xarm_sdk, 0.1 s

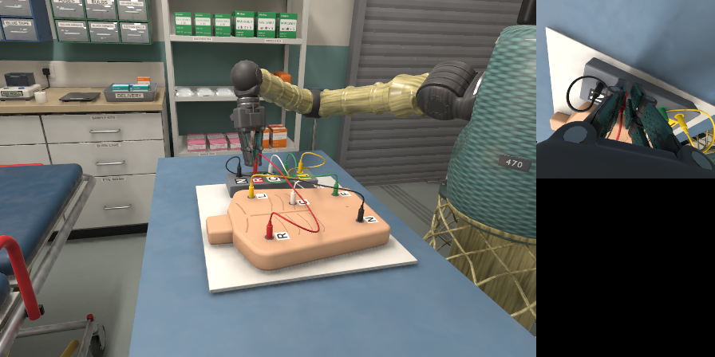R 484 -559 88, 11 26 -96, -93 37 -1, 11. Base. Camera 1105 125 435, -65 -65 -40, -72 70 3
arm.set_servo_cartesian([484.0, -558.9, 88.5, -179.6, 16.4, -111.9])
arm.set_gripper_position(80)
base.move(0.0, 0.0, 0.0)

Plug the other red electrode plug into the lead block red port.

arm.set_servo_cartesian([482.1, -559.5, 81.0, -179.9, 16.1, -111.9])
arm.set_gripper_position(3)
base.move(0.1, 0.0, 0.0)
